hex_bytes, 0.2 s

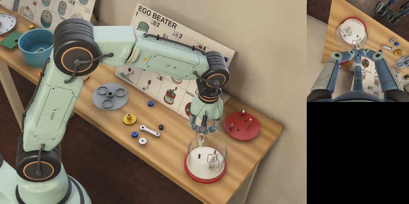R 148 987 736, 0 100 1, -74 -1 67, 0, tips 0 -8 146, 7 4 146, -7 4 145. Base. Camera 1170, 0 76 65, 100 0 0

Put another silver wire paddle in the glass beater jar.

7FF7F88E6800800800F7B800800800800800800800800800800800800
